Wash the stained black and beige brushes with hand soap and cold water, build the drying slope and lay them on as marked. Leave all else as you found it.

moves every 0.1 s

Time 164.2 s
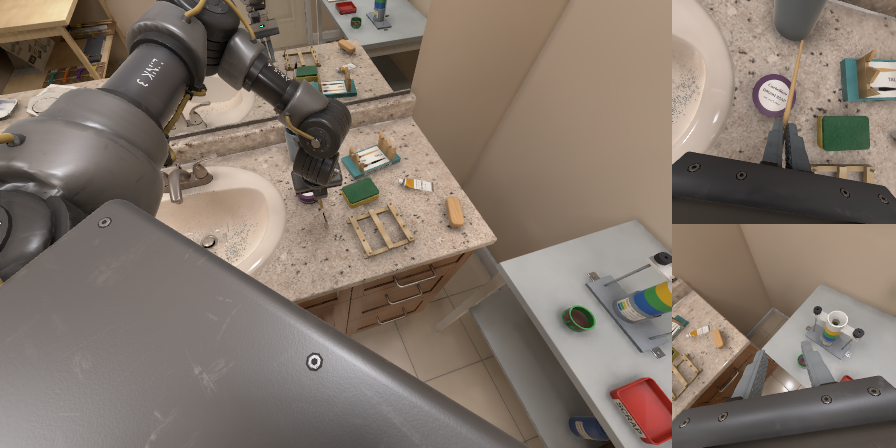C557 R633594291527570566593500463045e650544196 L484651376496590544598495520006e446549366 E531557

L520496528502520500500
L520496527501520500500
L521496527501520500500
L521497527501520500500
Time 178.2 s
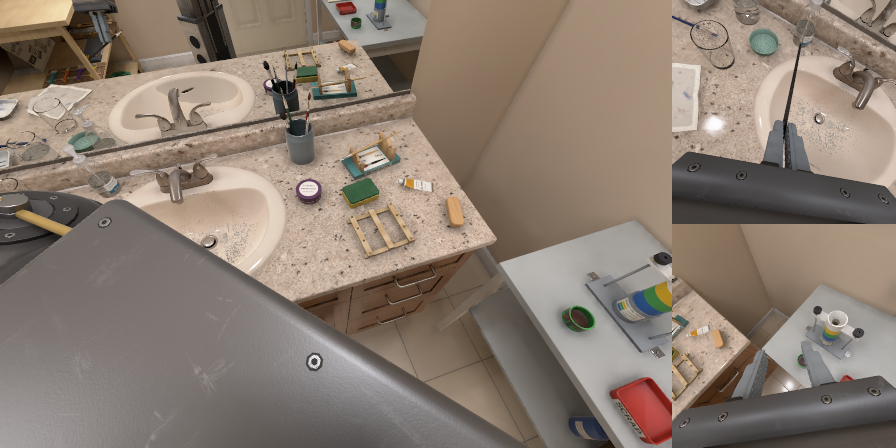C557 R633594291527570566593500463045e650544196 L365622316474583550585496552005e358517246 E531557

L510486515504520501500e507484500
L512488514504520501500e505485505
L514489513504519501500e503486509
L516491513504519501500e502488514
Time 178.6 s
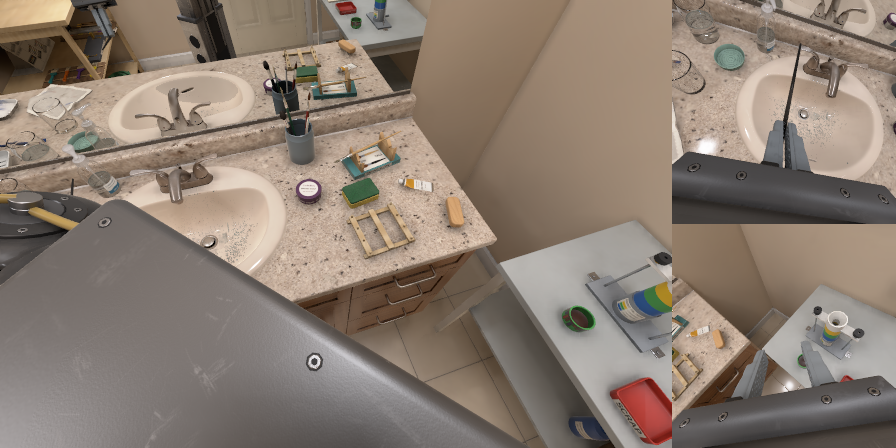C557 R633594291527570566593500463045e650544196 L370617322488579560596495526005e360510248 E531557

L519493514505520500500e500490518
L522494515505520500500e499494520
L525496515505520500500e497501514
L529499515504519500500e495510509
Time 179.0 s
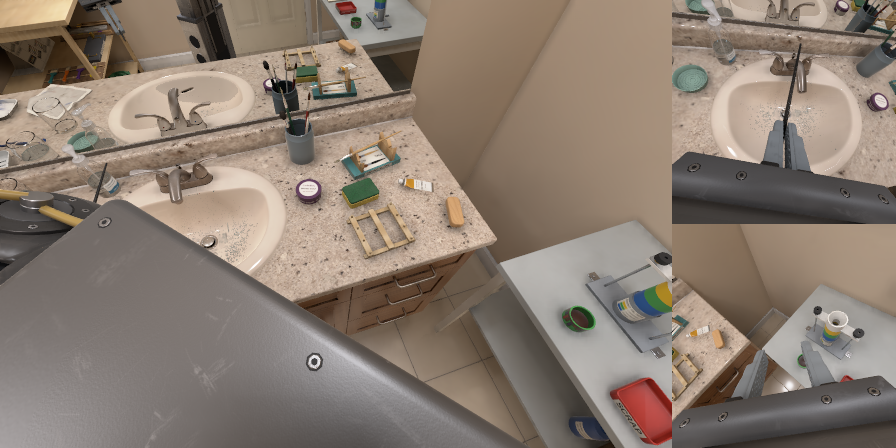C557 R633594290527571566593500463045e650544195 L379615328505575566600495498005e359507255 E531557

L532501516504519499500e492514509
L537503518504519499500e490517515
L542506520504519499500e489521524
L548509522504519499500
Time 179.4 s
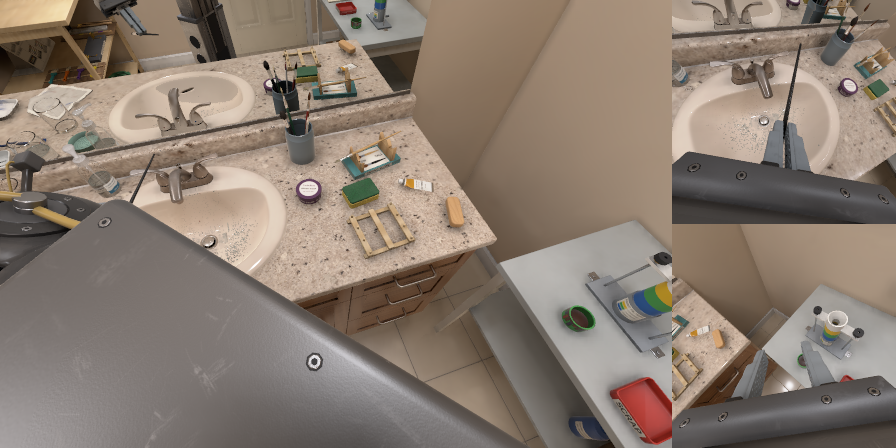C557 R633594291527570566593500463045e650544196 L393616335522572566596495474005e355514261 E531557

L551511524503518499500
L552512525503517499500
L552513525502515500500
L552512525501513500500
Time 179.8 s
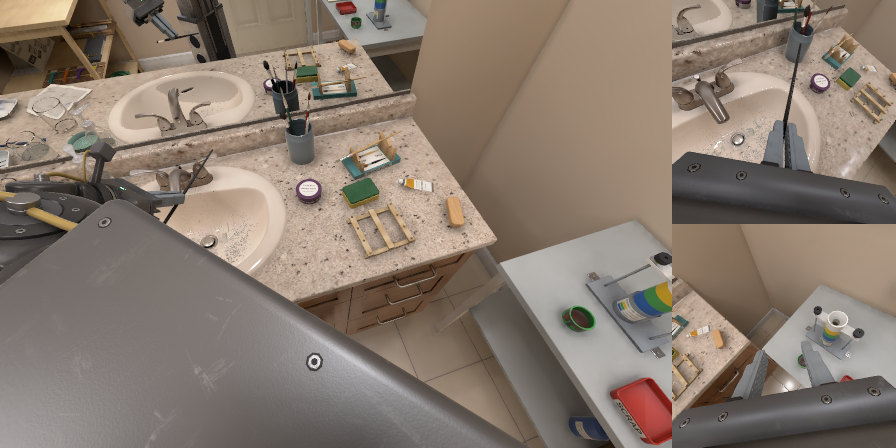C557 R633594290527570566593500463045e650544196 L417622346540569561586496449005e352526279 E531557

L551513525500512500500
L551513526501511500500
L551513527501511501500
L550512527500510501500
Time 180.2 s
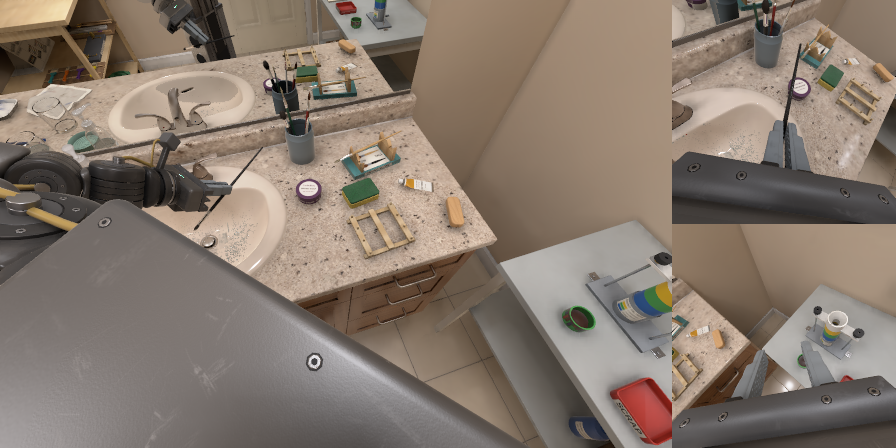C557 R633594290527571566593500463045e650544195 L438627357548568554577497436005e354539302 E531557

L549511527499509501500
L548511528499508502500
L548511528499507502500
L549511529499507502500
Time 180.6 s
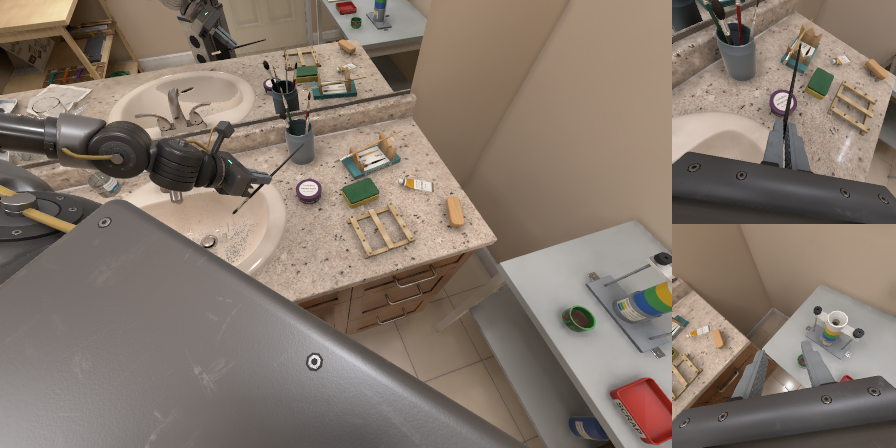C557 R633594290527570566593500463045e650544196 L458632369553570548569497428005e363552322 E531557

L549511529499507502500
L548510530499507503500e540521543
L547510530499506503500
L547509530499506503500
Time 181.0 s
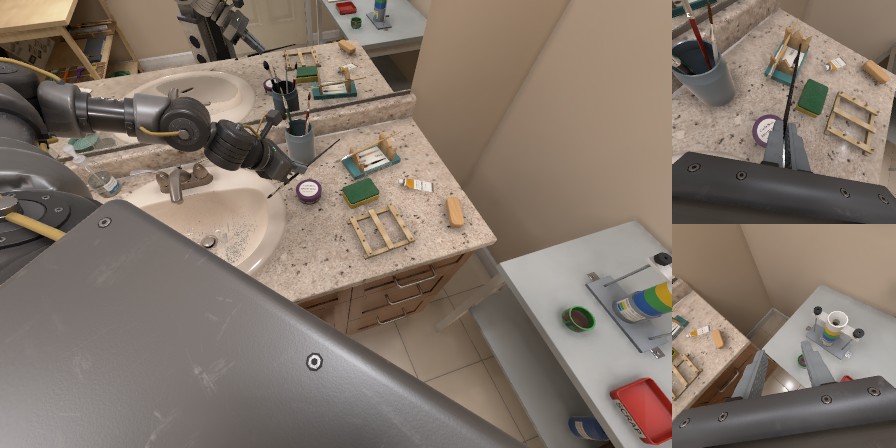C557 R633594290527570566593500463045e650544196 L478637381555573541562498421005e379562339 E531557

L547509530499506503500
L547508531499506503500
L547509531498505504500
L546508532498505504500e554505527
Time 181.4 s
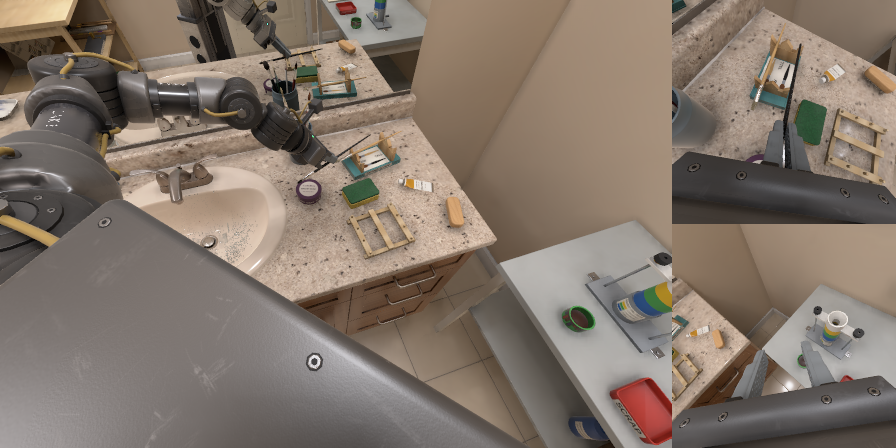C557 R633594290527570566593500463045e650544196 L497640394554576535555499417005e399567352 E531557

L546508532499505504500e556502524
L546507532499505504500
L546507532499504504500
L545507533499504504500
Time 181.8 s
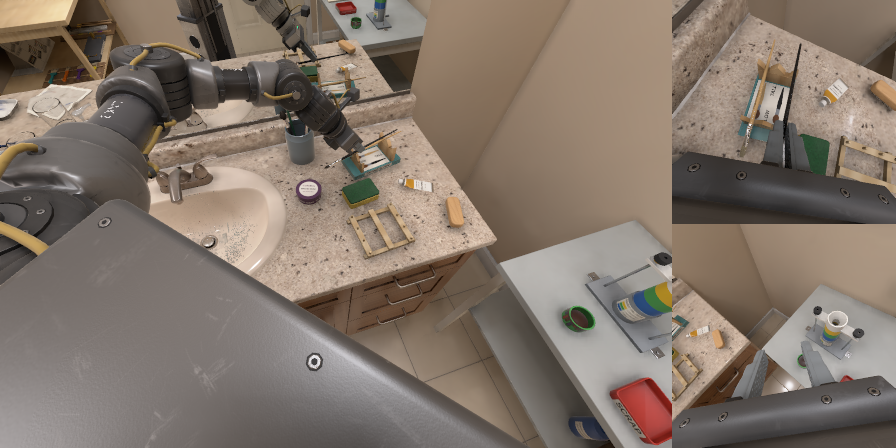C557 R633594290527570566593500463045e650544196 L513643406553580530550500413005e423568361 E531557

L540506530499504504500
L532505524499503503500
L520503515
L507501506500501501500
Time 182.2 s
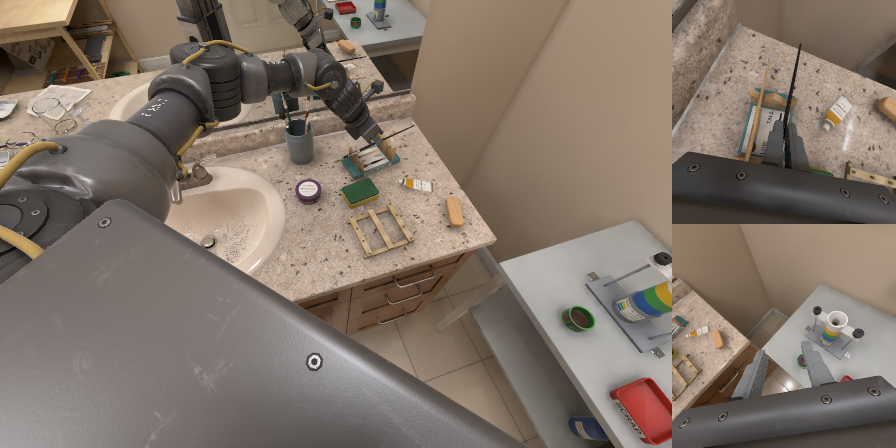C557 R633594290527571566593500463045e650544195 L527646416550582526546500411005e443569363 E531557

hold
hold
hold
L501507500500499500500
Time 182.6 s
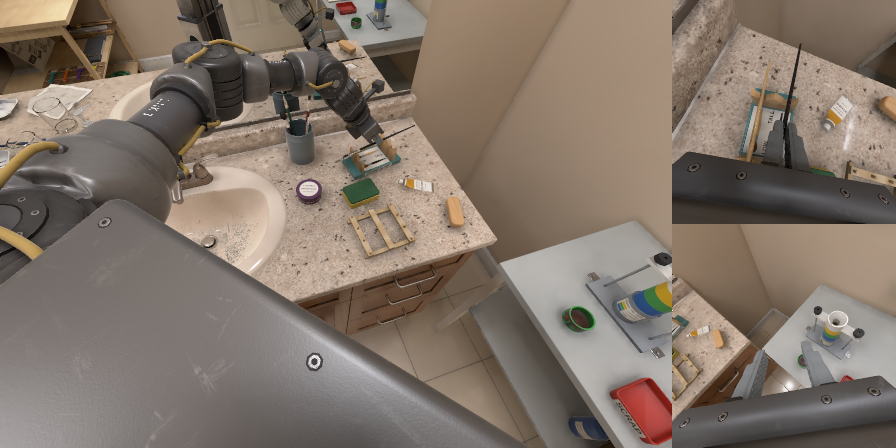C557 R633594290527570566593500463045e650544195 L527646417550582526545500411005e445568364 E531557

L501514500
L501520500500499500500
L500520500
L500519500
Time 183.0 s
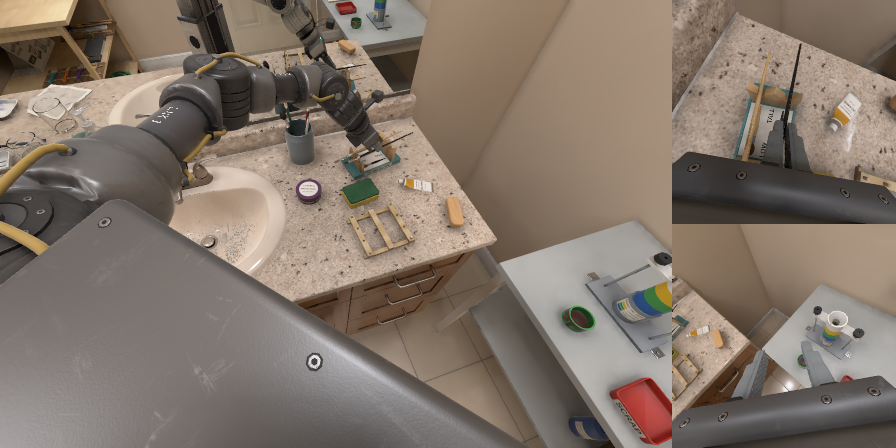C557 R633594290527571566593500463045e650544195 L527653417550583526546500411005e447572362 E531557

L499517501
L500512500
L500509500
hold
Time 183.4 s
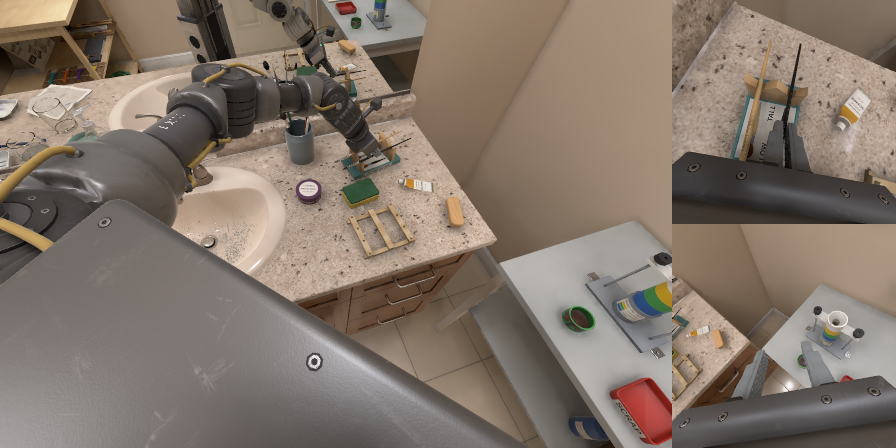C557 R633594290527571566593500463045e650544195 L527658417550583526546500411005e449576361 E531557

hold
hold
hold
hold
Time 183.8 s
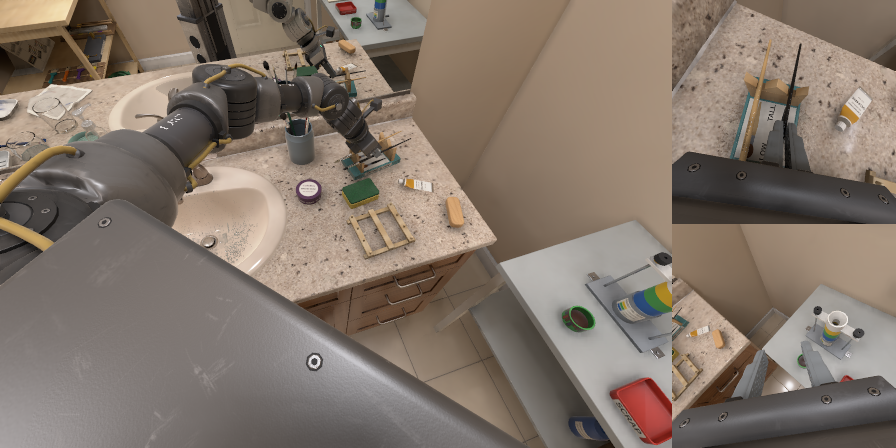C557 R633594290527570566593500463045e650544195 L527658417550583526546500411005e449576361 E531557

L500500500500500500515
hold
hold
hold
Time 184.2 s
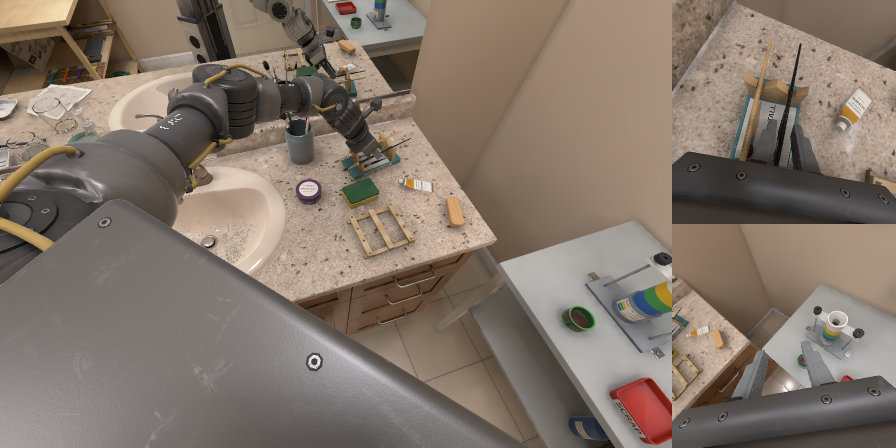C557 R633594290527571566593500463045e650544196 L527658417550583526546500411020e449576361 E531557

hold
hold
L499496499
L499489499
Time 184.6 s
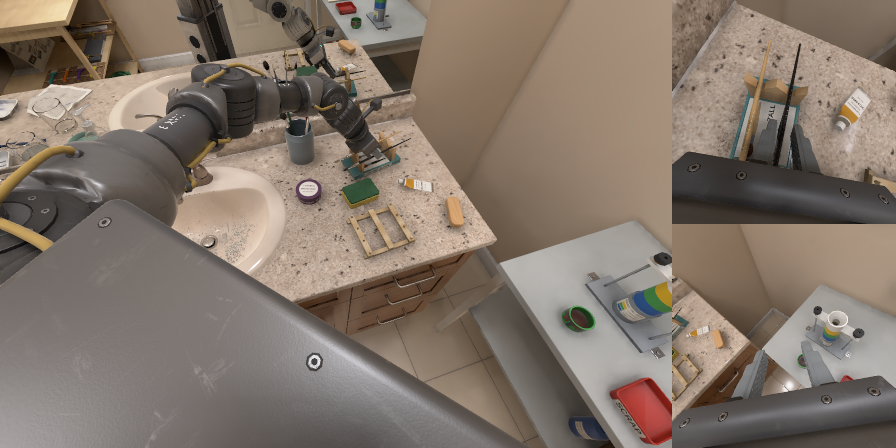C557 R633594290527571566593500463045e650544195 L527658417550583526546500411020e448576361 E531557

L498479499
L496471497
L493465490
L489463481
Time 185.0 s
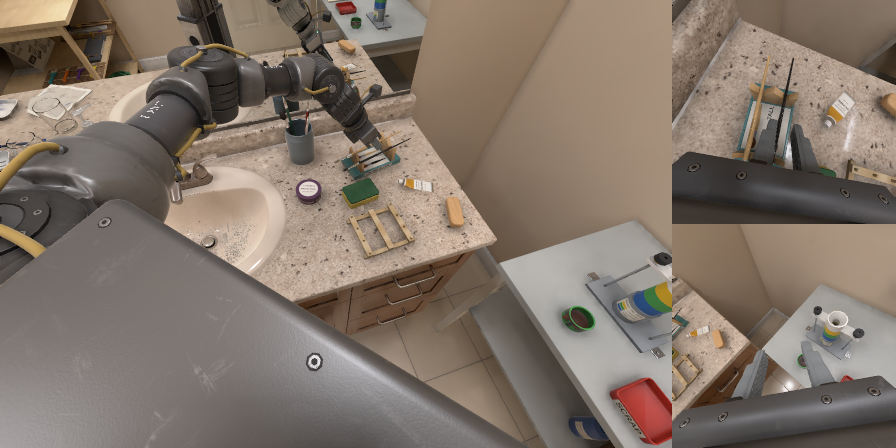C557 R633594290527571566593500463045e650544195 L525645414550582527546500411020e442570363 E531557

L484464473
L481466467
L480468463
L480469461
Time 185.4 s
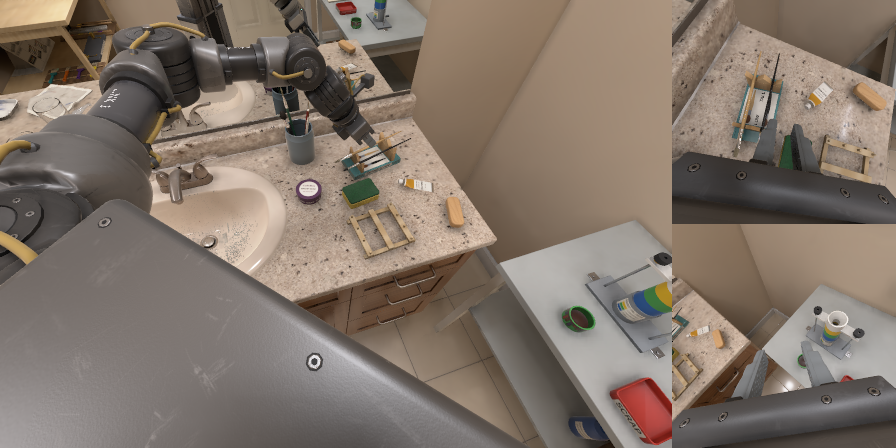C557 R633594291527570566593500463045e650544195 L518632400550582527547501412020e427563363 E531557

L483472465
L486478472e480486497
L491486483e487490498
L496495492e495496499
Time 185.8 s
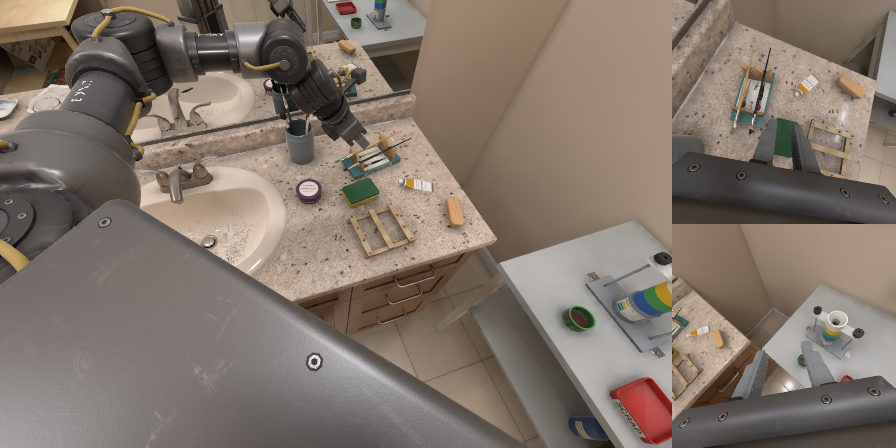C557 R633594291527570566593500463045e650544196 L513623391550582527547501411020e418557362 E531557

Le499498500
hold
hold
hold
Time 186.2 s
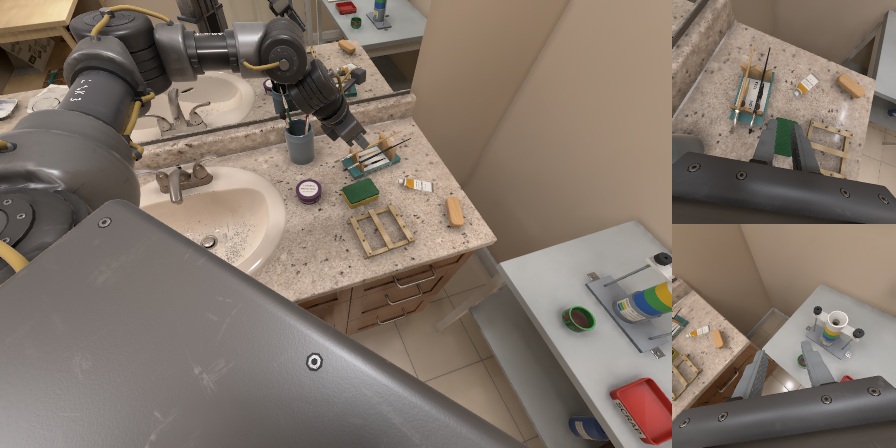C557 R633594290527571566593500463045e650544195 L513624390550582526546500411020e418557362 E531557

hold
hold
hold
hold
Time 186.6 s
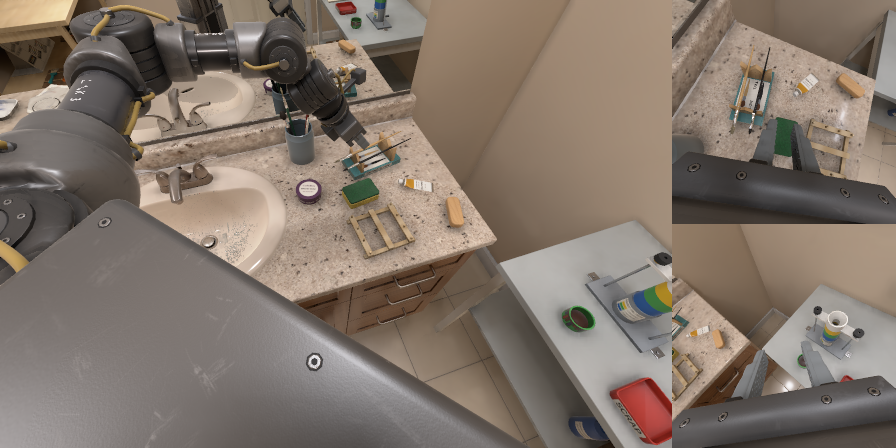C557 R633594290527570566593500463045e650544195 L513624390550582526546500411020e418557362 E531557

hold
hold
hold
hold
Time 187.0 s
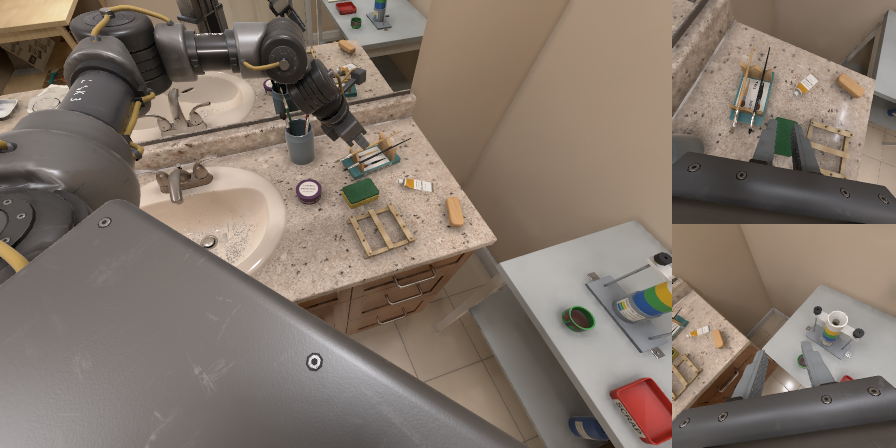C557 R633594291527570566593500463045e650544196 L513624390550582526546500411020e418557362 E531557

hold
hold
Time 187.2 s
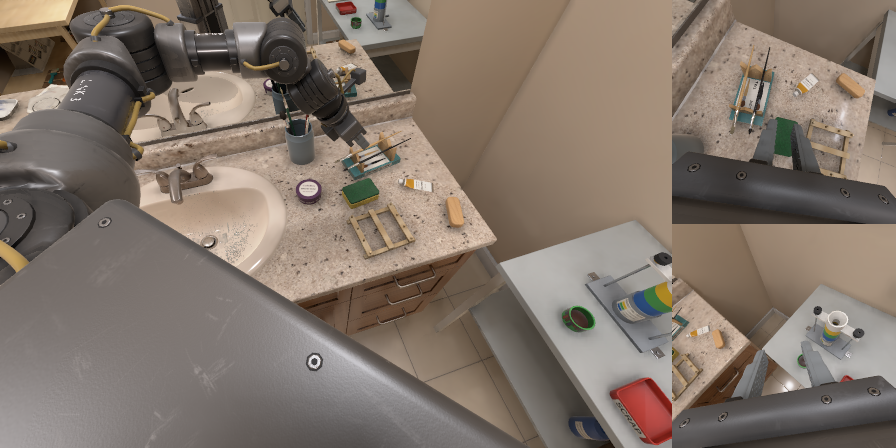C557 R633594290527570566593500463045e650544195 L513624390550582526546500411020e418557362 E531557

hold
L500499500
done
